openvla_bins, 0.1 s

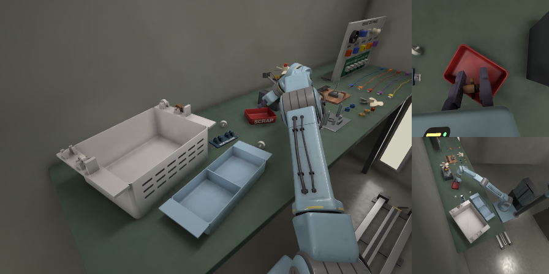R 261 -152 1018, -50 44 75, 61 -43 66, 26. Base. Camera 1387, 0 -83 -55

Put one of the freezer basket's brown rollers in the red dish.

131 134 133 128 128 128 0 128 128 128
